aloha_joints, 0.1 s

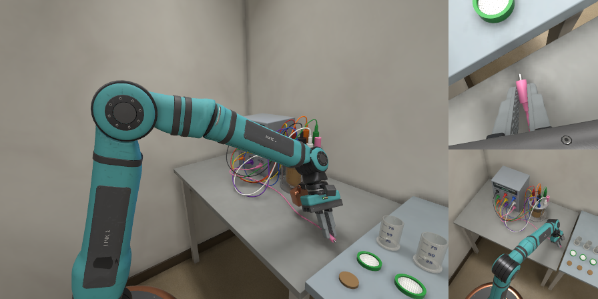R joints -6 13 105 -31 68 -72, 742 -35 794, 1 -48 -88, -100 -3 0, 12. Base. Camera 345 -469 1251, 19 93 -31, 97 -22 -7
[-0.107, 0.219, 1.840, -0.549, 1.179, -1.248, 0.11, 0.000, 0.000, 0.000]

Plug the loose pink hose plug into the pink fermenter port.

[-0.092, 0.198, 1.748, -0.412, 1.250, -1.352, 0.00, 0.000, 0.000, 0.000]
